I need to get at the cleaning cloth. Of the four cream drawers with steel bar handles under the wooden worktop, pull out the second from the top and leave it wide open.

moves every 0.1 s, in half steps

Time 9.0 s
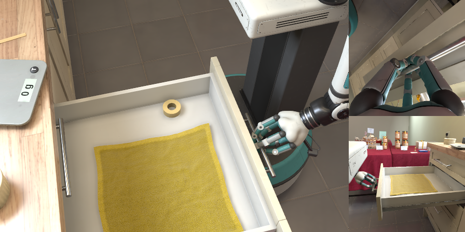C554 R554756406423563489438422491008t500497645i512500648m508514647r494516647l488501647e594616431

hold
R503498501t500500499i496500497m498495498r501493497l504500498
R501498502t500491501i504498499m502501499r497498498l495497500
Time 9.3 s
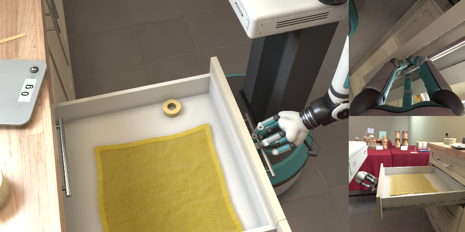C554 R554756406423563489438422491008t500497645i512500647m508514647r494516647l488501647e594616431

Rt500479501i517494500m508509499r491507499l483493500
Rt500473501i522492500m511513499r488511499l478492500
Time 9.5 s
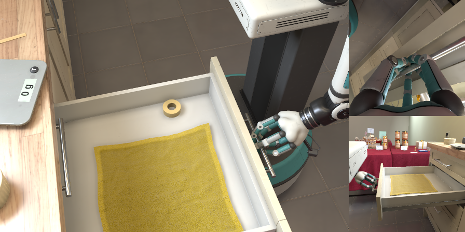C554 R555756406423563489438422491018t500489646i516498647m511516646r491518647l483498647e594616431

R500498500500500500500t500477500i518493500m510512500r488510499l482492500
Ri510495500r490508500
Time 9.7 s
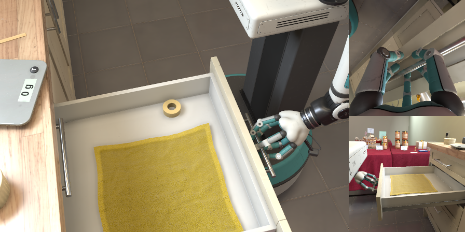C554 R555755406423563489438422491043t500471646i530493647m518524646r483525646l470493647e594616431

Rm502503501r496503500l497497500
R498498501i501499500r500500501
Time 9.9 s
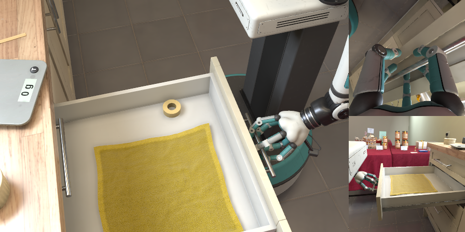C554 R555755406423563489438422491053t500466646i534491647m520527646r479528646l466491647e594616431

R503492503500500494500i499499500
R512486504501500487500r501499500l501499500
